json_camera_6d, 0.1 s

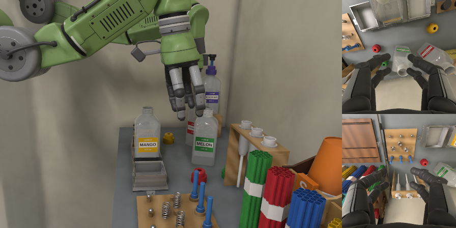R 32 -13 542, 16 94 30, -16 -27 95, 50, tips 18 -33 146, 18 33 146, -18 33 146, -18 -33 146. L 69 -56 860, 0 96 27, 6 -26 96, 36, tips 18 26 147, 18 -26 147, -18 -26 147, -18 26 147. Base. Camera 1156, 5 -96 -27
{"right": {"position": [0.032, -0.013, 0.542], "rotation": [-0.974, 0.196, -0.110, -0.162, -0.271, 0.949], "gripper": 0.050, "thumb": [0.018, -0.033, 0.146], "index": [0.018, 0.033, 0.146], "middle": [-0.018, 0.033, 0.146], "ring": [-0.018, -0.033, 0.146]}, "left": {"position": [0.069, -0.056, 0.860], "rotation": [-0.998, -0.014, 0.061, 0.062, -0.265, 0.962], "gripper": 0.036, "thumb": [0.018, 0.026, 0.147], "index": [0.018, -0.026, 0.147], "middle": [-0.018, -0.026, 0.147], "ring": [-0.018, 0.026, 0.147]}, "base": [0.000, 0.000, 0.000]}

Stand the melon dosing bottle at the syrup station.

{"right": {"position": [0.031, -0.013, 0.541], "rotation": [-0.974, 0.195, -0.110, -0.162, -0.271, 0.949], "gripper": 0.050, "thumb": [0.018, -0.033, 0.147], "index": [0.018, 0.033, 0.146], "middle": [-0.018, 0.033, 0.146], "ring": [-0.018, -0.033, 0.146]}, "left": {"position": [0.117, -0.056, 0.870], "rotation": [-0.995, 0.010, 0.104, 0.097, -0.263, 0.960], "gripper": 0.036, "thumb": [0.019, 0.026, 0.146], "index": [0.018, -0.026, 0.147], "middle": [-0.018, -0.026, 0.147], "ring": [-0.018, 0.026, 0.147]}, "base": [0.000, 0.000, 0.000]}
